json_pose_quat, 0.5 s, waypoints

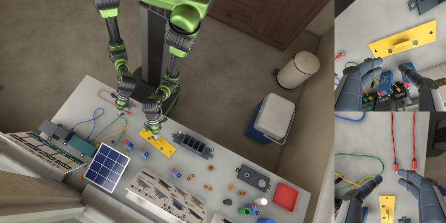R 426 91 843, 1 7 -100, -100 1 -1, 33, tips 0 -26 146, 12 25 147, -12 25 147. L 472 301 882, 12 -8 -99, 52 86 0, 34, tips 0 26 146, 12 -25 147, -12 -25 147. Base. Camera 782 481 2175, -34 -12 -93, -52 85 8
{"right": {"position": [0.426, 0.091, 0.843], "rotation": [0.027, -0.704, 0.710, 0.019], "gripper": 0.033, "thumb": [0.000, -0.026, 0.146], "index": [0.012, 0.025, 0.147], "middle": [-0.012, 0.025, 0.147]}, "left": {"position": [0.472, 0.301, 0.882], "rotation": [0.070, 0.268, 0.961, -0.020], "gripper": 0.034, "thumb": [0.000, 0.026, 0.146], "index": [0.012, -0.025, 0.147], "middle": [-0.012, -0.025, 0.147]}, "base": [0.000, 0.000, 0.000]}

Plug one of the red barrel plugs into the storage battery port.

{"right": {"position": [0.407, 0.091, 0.799], "rotation": [0.025, -0.708, 0.705, 0.024], "index": [0.012, 0.025, 0.146]}, "left": {"position": [0.472, 0.300, 0.882], "rotation": [0.070, 0.268, 0.961, -0.019]}}
